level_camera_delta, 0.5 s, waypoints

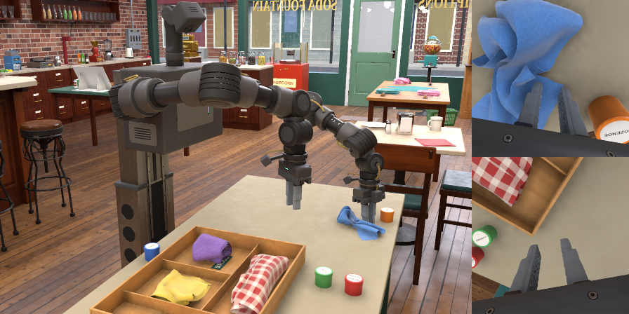R 164 486 1265, 0 100 0, -38 0 93, 28. L 458 643 1505, 4 100 -6, 85 0 53, 22. Base. Camera 657, 0 26 96, 100 0 0

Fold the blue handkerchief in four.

R500500500 L496502496500500500501 B500500499
